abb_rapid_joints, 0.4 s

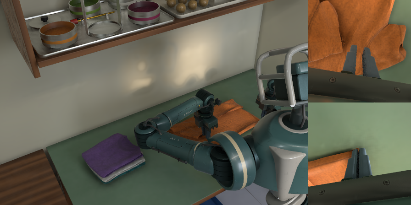R joints 88 59 -99 111 -91 76 -46, 420 -238 23, -1 10 -99, -99 -14 -1, 2. L joints 80 34 -84 110 -97 87 -7, 413 77 56, 2 -11 -99, -99 -13 -1, 13. Torso joints 316. Base. Camera -565 680 1075, 75 -28 -59, -38 -93 -4
T_ROB_R: MoveAbsJ [87.7,58.7,-98.7,111.1,-91.0,76.1,-45.9], vmax, fine, tool0;
T_ROB_R: g_MoveTo 2.1;
T_ROB_L: MoveAbsJ [80.1,33.7,-83.8,110.2,-97.3,87.1,-6.7], vmax, fine, tool0;
T_ROB_L: g_MoveTo 13.1;
Set_torso [316.1];
Set_base [0.0,0.0,0.0];

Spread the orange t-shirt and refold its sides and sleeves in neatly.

T_ROB_R: g_MoveTo 0.1;
T_ROB_L: MoveAbsJ [78.3,33.3,-85.0,107.5,-99.3,85.2,-8.9], vmax, fine, tool0;
T_ROB_L: g_MoveTo 16.1;
